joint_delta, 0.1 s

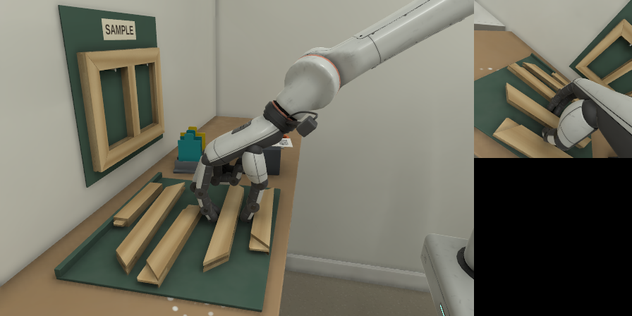R joints -10 -2 124 -4 22 -7, 582 116 828, 3 0 -100, 98 18 3, 41, tips 21 35 177, 34 98 178, 9 98 178, -14 57 94, -30 56 85. Torso joints 328. Base. Camera 399 649 1148, 29 -89 -35, -95 -31 2

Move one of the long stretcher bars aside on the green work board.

R501499502501496500499t500502500i499499500m500499500r500500501l500500500
